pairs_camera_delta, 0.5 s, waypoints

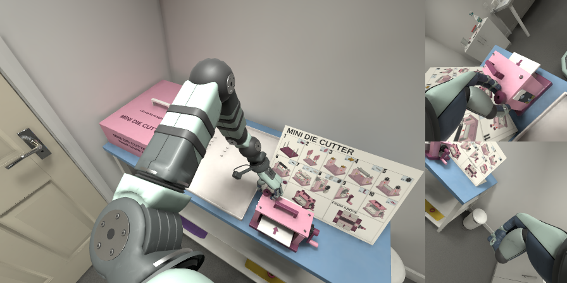R 516 511 214, 0 70 71, 55 -59 58, 0, tips 18 37 68, 15 38 104, 5 37 62, -9 34 56. L 194 184 703, 1 69 72, -84 -38 38, 34, tips 13 -16 105, 20 -62 105, 5 -62 105, -8 -34 55. Base. Head 54 46. Camera 754, 0 -70 -72

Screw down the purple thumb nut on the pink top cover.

R: position x=+0 y=+0 z=+0 thumb thumb_x=+1 thumb_y=+0 thumb_z=+0 index index_x=-1 index_y=+1 index_z=+0 middle middle_x=+0 middle_y=+0 middle_z=+0 ring ring_x=+0 ring_y=+0 ring_z=+0 | L: position x=+0 y=-1 z=+1 rotation rx=-0.1 ry=-35.0 rz=-36.6 grip=+1 thumb thumb_x=+0 thumb_y=+1 thumb_z=+0 index index_x=+0 index_y=+0 index_z=+0 middle middle_x=+0 middle_y=+0 middle_z=+0 ring ring_x=+0 ring_y=+0 ring_z=+0 | base forward=+0 left=+0 turn_left=+0.0 | head pan=-0.1 tilt=+0.0
